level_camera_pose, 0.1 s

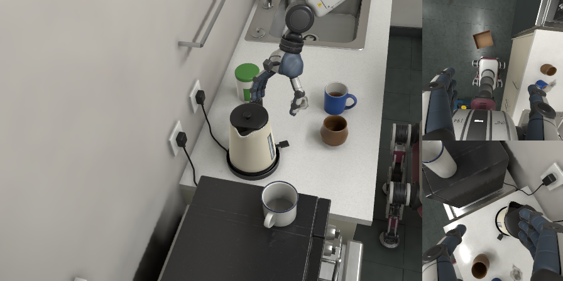R 64 844 827, -30 88 -36, -77 0 64, 98, tips 0 -59 145, 23 57 147, 0 57 147, -23 57 146. L 676 688 721, 0 100 0, -96 0 29, 126, tips 0 76 145, 23 -74 147, 0 -74 147, -23 -74 147. Camera 1172, -10 76 64, 99 13 0
R516711457470588464423500564098t500500500i500500500m500500500r500500500 L669672430500600500404500529126t500500500i500500500m500500500r500500500

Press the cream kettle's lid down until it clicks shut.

done
